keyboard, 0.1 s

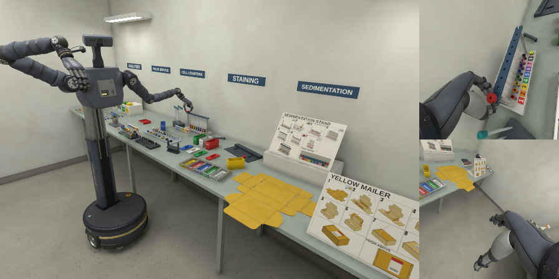R -653 177 1201, 0 100 0, 82 0 -57, 96, tips 15 -12 123, 21 106 124, 4 106 125, -13 107 122, -28 104 102. L -207 577 2307, 0 100 0, -100 0 -7, 25, tips 16 -27 124, 23 -66 125, 6 -67 125, -10 -43 56, -22 -41 51. Base. Camera 777, 1 36 93, 100 -2 0

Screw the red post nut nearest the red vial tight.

L> q11 z2 thumb 0 1 0
